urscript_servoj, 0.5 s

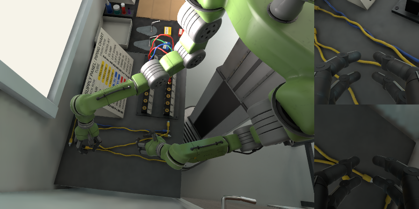R joints -3 0 63 38 50 -96 32, 636 -78 891, 33 37 -87, 94 -5 33, 18, tips 18 -17 147, 18 17 147, -18 17 146, -18 -17 147. L joints -12 -47 56 92 57 -88 38, 399 -1 860, 31 -59 -75, -95 -13 -29, 17, tips 19 17 146, 18 -17 147, -18 -17 147, -18 17 147. Torso joints 713. Base. Camera 449 188 1776, -20 -33 -92, -89 45 3
servoj([-0.0554, 0.0019, 1.0988, 0.6654, 0.8741, -1.6726, 0.5533]) # right
rq_move(219) # right
set_thumb([0.018, -0.017, 0.147]) # right
set_index([0.018, 0.017, 0.147]) # right
set_middle([-0.018, 0.017, 0.146]) # right
set_ring([-0.018, -0.017, 0.147]) # right
servoj([-0.2146, -0.8284, 0.9856, 1.6103, 1.0030, -1.5356, 0.6703]) # left
rq_move(220) # left
set_thumb([0.019, 0.017, 0.146]) # left
set_index([0.018, -0.017, 0.147]) # left
set_middle([-0.018, -0.017, 0.147]) # left
set_ring([-0.018, 0.017, 0.147]) # left
set_torso([0.713])
set_base([0.000, 0.000, 0.0000])

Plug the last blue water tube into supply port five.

servoj([-0.0699, 0.1211, 1.0282, 0.5719, 0.8433, -1.8279, 0.3515]) # right
set_index([0.018, 0.017, 0.146]) # right
set_middle([-0.018, 0.017, 0.147]) # right
servoj([-0.4657, -0.8931, 1.1482, 1.5807, 0.9803, -1.8830, 0.8763]) # left
rq_move(219) # left
set_thumb([0.019, 0.017, 0.147]) # left
set_base([0.000, 0.000, 0.0003])
